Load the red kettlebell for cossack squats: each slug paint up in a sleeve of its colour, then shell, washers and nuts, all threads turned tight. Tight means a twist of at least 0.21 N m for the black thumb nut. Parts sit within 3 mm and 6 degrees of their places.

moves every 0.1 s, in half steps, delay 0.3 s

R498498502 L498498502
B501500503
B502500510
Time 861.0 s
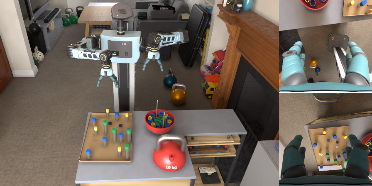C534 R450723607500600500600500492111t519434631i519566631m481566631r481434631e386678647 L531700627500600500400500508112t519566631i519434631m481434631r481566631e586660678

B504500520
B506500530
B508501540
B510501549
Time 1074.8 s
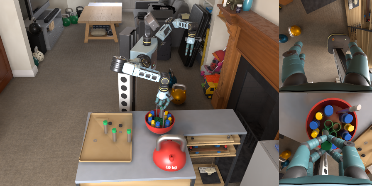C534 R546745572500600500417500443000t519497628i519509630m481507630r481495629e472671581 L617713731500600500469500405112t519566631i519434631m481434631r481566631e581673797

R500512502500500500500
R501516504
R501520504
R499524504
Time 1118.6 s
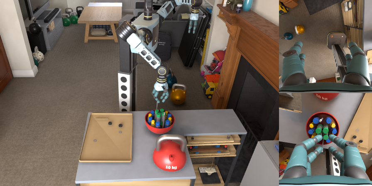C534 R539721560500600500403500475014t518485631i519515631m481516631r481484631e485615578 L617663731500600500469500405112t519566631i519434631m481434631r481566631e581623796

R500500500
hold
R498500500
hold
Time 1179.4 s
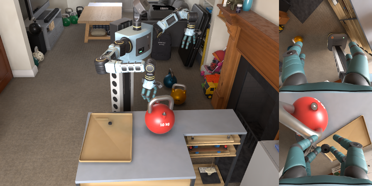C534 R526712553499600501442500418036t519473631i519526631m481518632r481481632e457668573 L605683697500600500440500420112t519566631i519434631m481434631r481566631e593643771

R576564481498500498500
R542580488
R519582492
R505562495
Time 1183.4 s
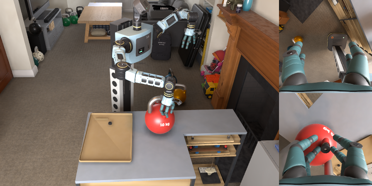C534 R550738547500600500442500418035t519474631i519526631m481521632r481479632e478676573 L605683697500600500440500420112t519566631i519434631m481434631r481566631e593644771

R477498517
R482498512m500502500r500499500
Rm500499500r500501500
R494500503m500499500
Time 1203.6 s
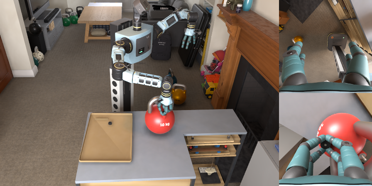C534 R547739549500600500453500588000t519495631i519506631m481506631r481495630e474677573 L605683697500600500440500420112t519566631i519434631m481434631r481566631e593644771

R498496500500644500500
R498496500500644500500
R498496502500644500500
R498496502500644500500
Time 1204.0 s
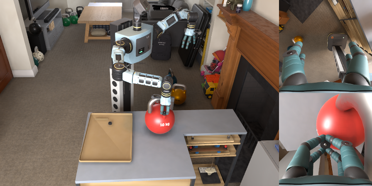C534 R547739549500600500529500596000t519495631i519506631m481506631r481495630e474678573 L605683697500600500440500420112t519566631i519434631m481434631r481566631e593644771

R498496502500644500500e502500502
R498496502500636500500
R498496502500600500500
hold
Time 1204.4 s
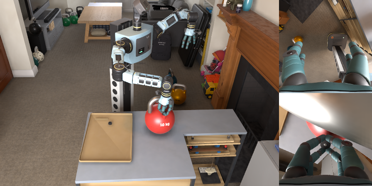C534 R547739549500600500584500555000t519495631i519506631m481506631r481495630e474679573 L605683697500600500440500420112t519566631i519434631m481434631r481566631e593644771

hold
Rt499508496i500489494m500488494r500510495
hold
hold
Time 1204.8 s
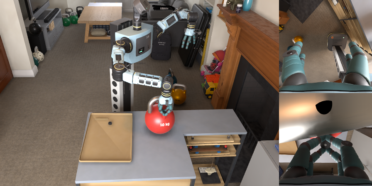C534 R547739549500600500600500505000t519495631i519506631m481506631r481495630e474679573 L605683697500600500440500420112t519566631i519434631m481434631r481566631e593643772

R498496502500484500500t500506497i500490495m500490495r500509496
R498494502500464500500t500500499i500498498m500497498r500501499
R498494502500426500500t500493500i500506500m500506499r500493500
R498494502500394500500t499491500i500508500m500509500r500491500
R498496502500372500500t500492500i500508500m500509500
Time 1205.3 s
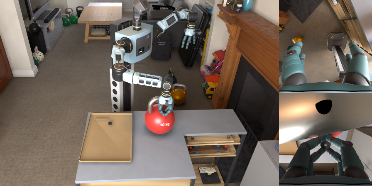C534 R547739549500600500600500508000t519495631i519506631m481506631r481494630e474679573 L605683697500600500440500420112t519566631i519434631m481434631r481566631e593643772

R498498500500362500500m500508501
R498500500500358500500i500502500m500504500
R498500500500356500500m500501500e500494500
R498498502500356500500m500499500
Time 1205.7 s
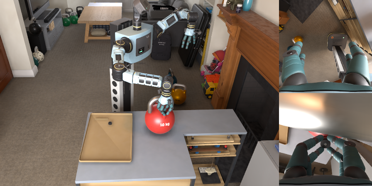C534 R547739549500600500586500552009t519487631i519513631m481513631r481487631e474679573 L605683697500600500440500420112t519566631i519434631m481434631r481566631e593643772

R498498502500358500500
R498498502500358500500
R498498500500358500500
R498498500500356500500
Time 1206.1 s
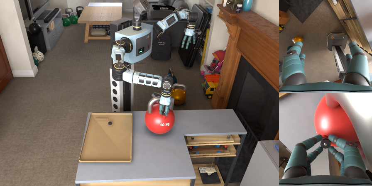C534 R547739549500600500524500597013t519485631i519515631m481516631r481485631e474678573 L605683697500600500440500420112t519566631i519434631m481434631r481566631e593644771

R498498500500356500500
R498500502500356500500
R498500502500356500500
R498498502500356498500e500494500
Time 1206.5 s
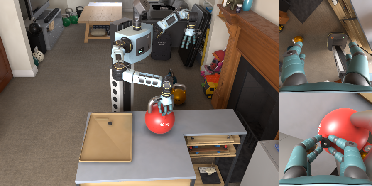C534 R547739549500600500448500585013t519485631i519515631m481515631r481485631e474678573 L605683697500600500440500420112t519566631i519434631m481434631r481566631e593644771

R498498500500356498500
R498498500500358500500
R498500500500358500500
R498500502500358500500
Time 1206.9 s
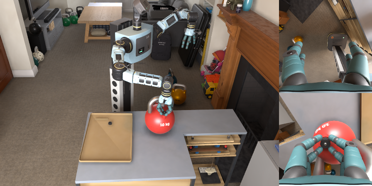C534 R547739549500600500401500512013t519485631i519515631m481515631r481485631e474677573 L605683697500600500440500420112t519566631i519434631m481434631r481566631e593643772

R498498502500356500500
R498498502500356500500
R498498500500356500500
R498498500500356500500
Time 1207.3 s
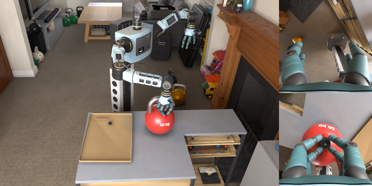C534 R547739549500600500416500446013t519485631i519515631m481515631r481485631e474677573 L605683697500600500440500420112t519566631i519434631m481434631r481566631e593643772

R498498500500358500500
R498498502500358500500
R498498502500358500500e500494500
R498498500500356500500
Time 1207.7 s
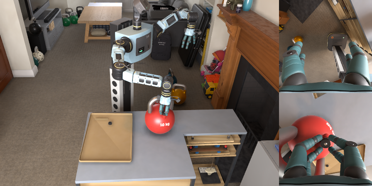C534 R547739549500600500489500401013t519485631i519515631m481515631r481485631e474677573 L605683697500600500440500420112t519566631i519434631m481434631r481566631e593643772

R498498500500364500500
R498500500500400500500
hold
hold
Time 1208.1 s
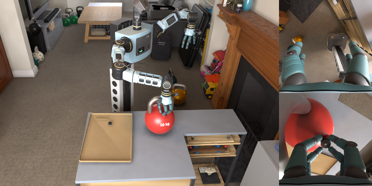C534 R547739549500600499563500422013t519485631i519515631m481515631r481485631e474676573 L605683697500600500440500420112t519566631i519434631m481434631r481566631e593643772

hold
R498498502500498500500
hold
hold
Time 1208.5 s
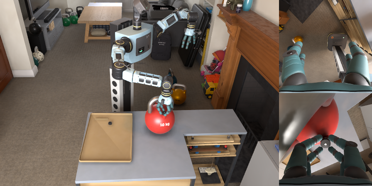C534 R547739549500600499585500447013t519485631i519515631m481515631r481485631e474676573 L605683697500600500440500420112t519566631i519434631m481434631r481566631e593643772

R498502502t500504500i500496500m500495500r500504500
R498504500500504500500
R498504500500516500500i500496500m500495500
R498502500500536500500t500504500i500496500m500495500r500504500
R498500502500572500500t500504500i500496500m500495500r500504500
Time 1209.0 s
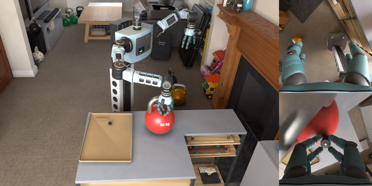C534 R547739549500600500585500448010t519487631i519514631m481513631r481486631e474676573 L605683697500600500440500420112t519566631i519434631m481434631r481566631e593643772

R498498502500606500500i500496500m500495500r500504500
R498498502500628500500t500504500i500496500m500496500r500504500
R498498500500638498500t500504500i500496500m500499499r500504500
R498500500500642498500t499500500i500499500m500497499r500501500e500498500
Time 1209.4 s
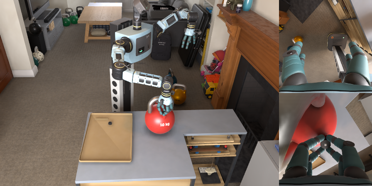C534 R547739549500600500571500429001t519491631i519509631m481508631r481491631e474676573 L605683697500600500440500420112t519566631i519434631m481434631r481566631e593643772

R498500500500644498500t499503498i500493497m500490496r500506497
R498500500500644500500t500507496i500487494m500484493r500512494
R498500502500642500500t500510495i500485492m500482491r500515492
R498498502500642500500
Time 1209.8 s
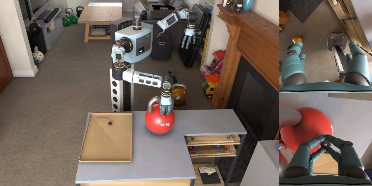C534 R547739549500600500493500400000t519492631i519507631m481507632r481492631e474677573 L605683697500600500440500420112t519566631i519434631m481434631r481566631e593643772

R498498502500642500500i500486493r500515493
R498498502500644500500
R498498502500644500500
R498498502500644500500e504498499
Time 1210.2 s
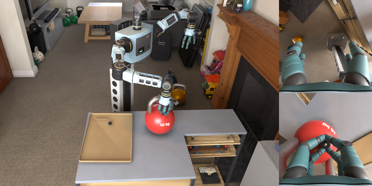C534 R547740549500600500431500428000t519493630i519505630m481505631r481494630e474677573 L605683697500600500440500420112t519566631i519434631m481434631r481566631e593643772

R500498502500644500500
R500498502498644500500
R500496502498644500500
R498496500500642500500
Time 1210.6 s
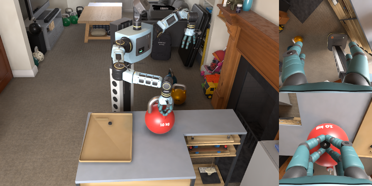C534 R547740549500600500400500498000t519493630i519505630m481505631r481494630e474677573 L605683697500600500440500420112t519566631i519434631m481434631r481566631e593643772

R498498500500642500500
R498498500500642500500
R498498500500644500500
R498498500500644500500
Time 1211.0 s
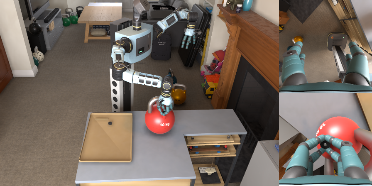C534 R547740549500600500429500570000t519493630i519505630m481505631r481494630e474677573 L605683697500600500440500420112t519566631i519434631m481434631r481566631e593643771

R498498500500644500500
R498498500500644500500e504496499
R498496500500644500500
R498496500500644500500
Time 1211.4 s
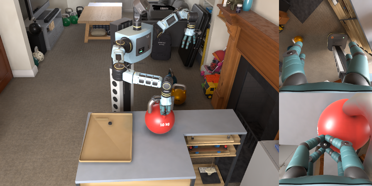C534 R547740549500600500499500600000t519493630i519505630m481505631r481494630e474678573 L605683697500600500440500420112t519566631i519434631m481434631r481566631e593643771

R498496500500644500500
R498498500500642500500
R498496500500636500500
R496496501500598500500
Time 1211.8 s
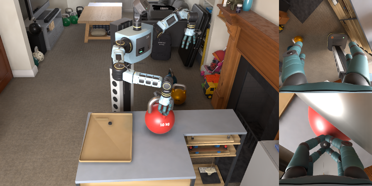C534 R547740549500600500571500570000t519493630i519505630m481505631r481494630e474678573 L605683697500600500440500420112t519566631i519434631m481434631r481566631e593644771

R496496503500556500500
hold
hold
hold
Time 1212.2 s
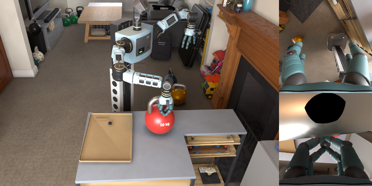C534 R547740549500600500600500508000t519493630i519505630m481505631r481494630e474679573 L605683697500600500440500420112t519566631i519434631m481434631r481566631e593644771

hold
R498496502500484500500t500504498i500495497m500493496r500506497
R498494500500464500500t500499501i500502501m500502500r500499501
R498494502500426500500t500492501i500510501m500509500r500491501
R498494502500394500500
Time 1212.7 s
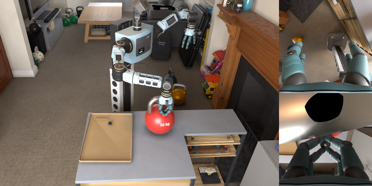C534 R547740549500600500600500505000t519493630i519505630m481506631r481494630e474679573 L605683697500600500440500420112t519566631i519434631m481434631r481566631e593644772

R498498502500370500500t500493500i500508500m500508500
R498500500500360500500i500504500
R498500500500356500500i500501500m500502500
R498498500500356500500
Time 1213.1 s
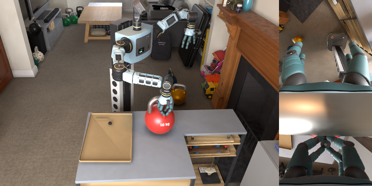C534 R547739549500600500593500536007t519488631i519512631m481511631r481489631e474679573 L605683697500600500440500420112t519566631i519434631m481434631r481566631e593644771

R498498502500354500500e502492500
R498498502500354500500
R498498502500354500500
R498500500500356500500
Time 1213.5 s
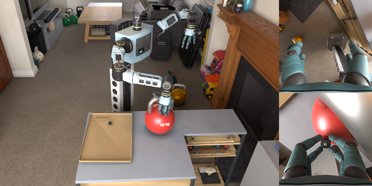C534 R547739549500600500541500591014t519485631i519515631m481516631r481485631e474679573 L605683697500600500440500420112t519566631i519434631m481434631r481566631e593644771

R498500500500356500500
R498500500500356500500
R498498502500356500500
R498498502500356500500
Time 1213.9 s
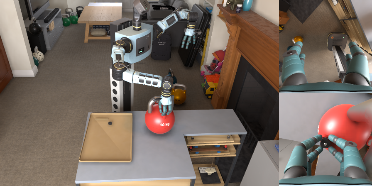C534 R547739549500600500454500589014t519485631i519515631m481516631r481485631e474678573 L605683697500600500440500420112t519566631i519434631m481434631r481566631e593644771

R498498502500354498500
R498498502500354498500
R498498500500354500500
R498498500500356500500e506490499
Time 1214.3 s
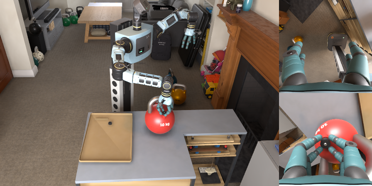C534 R547739549500600500408500538014t519485631i519515631m481516631r481485631e474678573 L605683697500600500440500420112t519566631i519434631m481434631r481566631e593644771

R498498500500356500500
R498498502500356500500
R498500502500356500500
R498498500500356500500
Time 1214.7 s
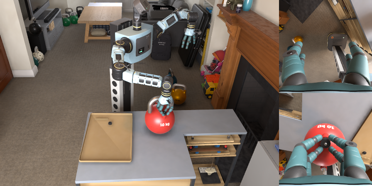C534 R547739549500600500413500451014t519485631i519515631m481516631r481485631e474676573 L605683697500600500440500420112t519566631i519434631m481434631r481566631e593644771

R498498500500354500500
R498498500500354500500
R498500502500354500500
R498500502500356500500
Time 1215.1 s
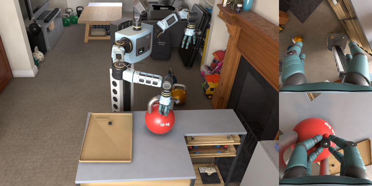C534 R547739549500600500474500403014t519485631i519515631m481516631r481485631e474676573 L605683697500600500440500420112t519566631i519434631m481434631r481566631e593644771

R498500502500356500500
R498498500500362500500
R498498500500400500500
R498498500500442500500
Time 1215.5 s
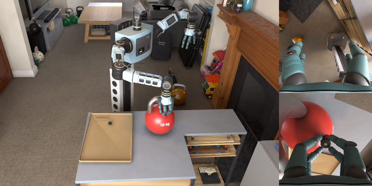C534 R547739549500600500552500415014t519485631i519515631m481516631r481485631e474676573 L605683697500600500440500420112t519566631i519434631m481434631r481566631e593644771

hold
hold
hold
hold
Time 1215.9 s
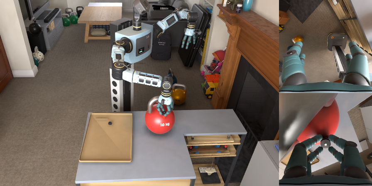C534 R547739549500600499587500451014t519485631i519515631m481516631r481485631e474676573 L605683697500600500440500420112t519566631i519434631m481434631r481566631e593644771

R500500502t500505500i500494500m500494500r500506500
R500502502500504500500
R498502502500518500500r500506500
R498502500500538500500t500505500i500494500m500494500r500506500
R498500500500570500500i500494500m500494500r500506500
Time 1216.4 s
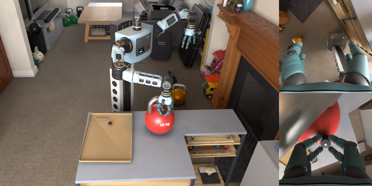C534 R547739549500600500589500454010t519487631i519513631m481514631r481487632e474676573 L605683697500600500440500420112t519566631i519434631m481434631r481566631e593644771

R498498500500602500500t500505501m500494500e506494499
R498498502500624500500t500501500i500497499m500498499r500503499 Le498494498
R498498502500634498500t500511495i500484491m500483491r500517491
R498500502500638498500t499520488i500471480m500470480r500530479
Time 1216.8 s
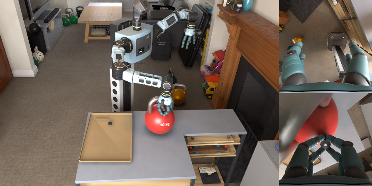C534 R547739549500600500575500434000t519492631i519507632m481508632r481493632e474677573 L605683697500600500440500420112t519566631i519434631m481434631r481566631e593644771

R498500502500640498500t499525483i500464471m500462471r500537470
R498498502500640500500
R498496502500640500500i500467473r500533473
R498496500500640500500
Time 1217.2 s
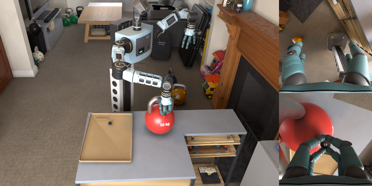C534 R547740549500600500522500402000t519494631i519505631m481506631r481496631e474676572 L605683697500600500440500420112t519566631i519434631m481434631r481566631e593643771

R498496500500640500500
R498496500500640500500
R498496502500640500500
R498496502498640498500
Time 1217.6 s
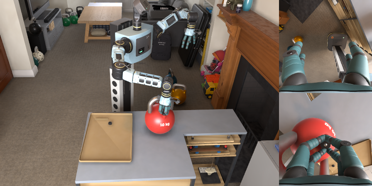C534 R547740549500600500439500421000t519495629i519502630m481505631r481499629e474676573 L605683697500600500440500420112t519566631i519434631m481434631r481566631e593643772

R498496502498640498500m500464471r500532474
R498496502500640500500
R498496502500640500500
R498496500500640500500
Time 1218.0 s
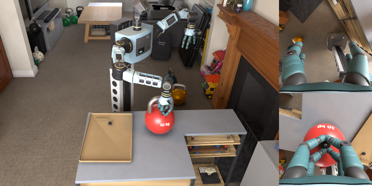C534 R547740549500600500401500486000t519495630i519502630m481506631r481499629e474677573 L605683697500600500440500420112t519566631i519434631m481434631r481566631e593643772

R498496502500640500500
R498496502500640500500
R498496502500640500500e504494499
R498496502500640500500
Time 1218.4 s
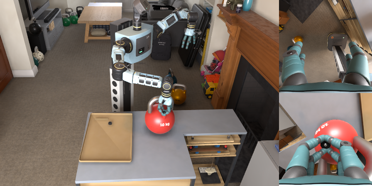C534 R547740549500600500419500559000t519495629i519502629m481506631r481500629e474678573 L605683697500600500440500420112t519566631i519434631m481434631r481566631e593643772

R498496502500640500500
R498496502500640500500
R498496502500640500500i500468474
R498496502500640500500t500522487i500471477m500464473r500528478
